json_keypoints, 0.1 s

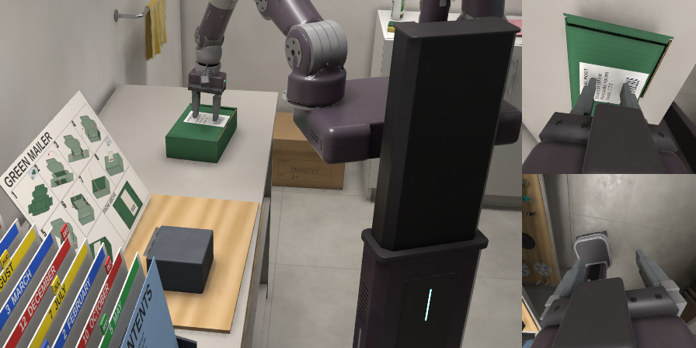R 379 -248 176, 1 0 -100, 0 -100 0, 94. L 536 322 77, 2 5 -100, -46 -89 -6, 46. Base. Camera -1249 684 881, 84 -25 -48, -27 -96 2
{"right": {"points": [377.3, -248.4, 296.2, 378.9, -191.2, 176.3, 378.9, -305.2, 176.1]}, "left": {"points": [533.5, 315.8, 197.1, 521.1, 292.7, 75.5, 551.4, 351.0, 79.1]}, "base": [0.0, 0.0, 0.000]}

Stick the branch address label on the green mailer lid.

{"right": {"points": [378.3, -247.9, 296.1, 379.8, -190.8, 176.2, 379.9, -304.8, 176.1]}, "left": {"points": [535.3, 318.9, 203.9, 531.0, 309.2, 83.4, 544.7, 335.6, 84.5]}, "base": [0.0, 0.1, 0.000]}
